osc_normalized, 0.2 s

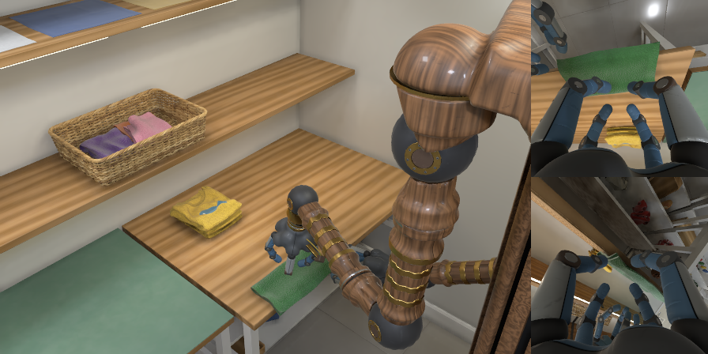R 475 -117 25, 90 14 -41, -13 99 5, 64, tips 0 -42 179, 42 0 179, 0 42 179, -42 0 179. L 557 46 121, 24 -9 -97, -55 81 -21, 48, tips 0 34 179, 34 0 179, 0 -34 179, -34 0 179. Base. Camera -221 910 1196, 59 -59 -55, -72 -70 -3

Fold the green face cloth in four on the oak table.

[-0.002, 0.000, -0.013, 0.068, 0.000, -0.025, 0.34, 0.000, 0.000, 0.000, 0.000, 0.000, 0.000, 0.000, 0.000, 0.000, 0.000, 0.000, 0.000, 0.049, -0.070, -0.002, -0.055, 0.098, 0.176, 0.51, 0.000, 0.000, 0.000, 0.000, 0.000, 0.000, 0.000, 0.000, 0.000, 0.000, 0.000, 0.000, 0.000, 0.000, 0.000]
